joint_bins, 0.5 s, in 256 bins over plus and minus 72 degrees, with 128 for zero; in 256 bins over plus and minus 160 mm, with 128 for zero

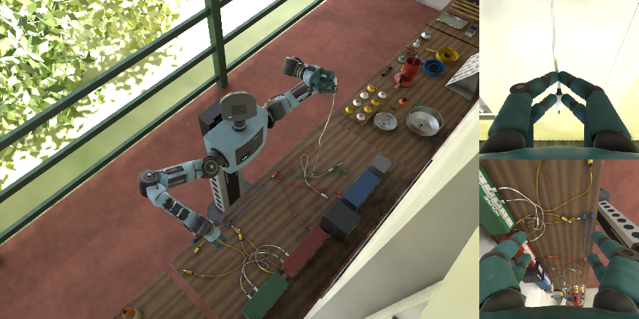R joints 57 119 -47 122 125 -88 -161, 298 -409 1137, 4 26 -96, -98 18 1, 88, tips 19 -52 131, 19 52 131, -19 52 131, -19 -52 131. L joints 126 66 -41 128 66 -93 -40, 340 262 1583, 99 0 15, 0 100 1, 0, tips 19 5 132, 19 -8 132, -19 -10 130, -19 11 131. Torso joints 759. Base. Camera 776 -666 2594, -40 35 -85, 72 69 -5

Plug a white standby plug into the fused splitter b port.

128 128 127 128 128 128 127 202 128 128 128 128 128 128 128 128 128 128 128 128 128 127 128 128 128 127 128 0 128 128 128 128 128 128 128 128 128 128 128 128 128 113 67 128
